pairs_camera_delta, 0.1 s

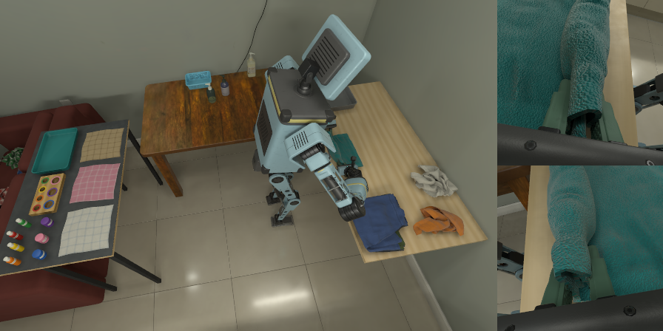R 577 -14 1643, -10 -38 92, 99 -15 5, 16. L 541 -178 1753, 15 99 0, -99 15 -6, 21. Base. Camera 2207, -4 -55 -83

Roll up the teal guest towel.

R: position x=+0 y=-3 z=-4 rotation rx=+0.4 ry=+0.0 rz=-0.6 grip=-8 | L: position x=+1 y=-3 z=-4 rotation rx=+0.0 ry=+0.0 rz=+0.1 grip=-10 | base forward=+0 left=+0 turn_left=+0.0
